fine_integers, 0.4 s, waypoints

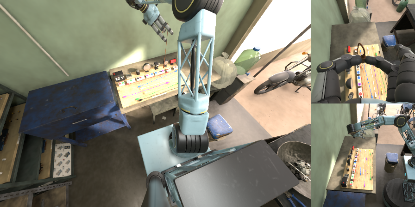R 792 -161 477, -7 -71 -71, -99 10 -1, 6, tips 0 -15 157, 30 91 177, 0 14 160, -30 92 178. Camera 4 181 847, 48 -17 -86, -33 -94 0
79201,-16060,47744,16518,-18425,6980,591,0,-1536,15689,3034,9136,17740,0,1386,15963,-3034,9199,17751

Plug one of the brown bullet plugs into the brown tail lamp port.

76354,-16875,48132,16504,-18443,6896,0,0,-234,14987,3034,9331,17692,0,-873,14457,-3034,9436,17612
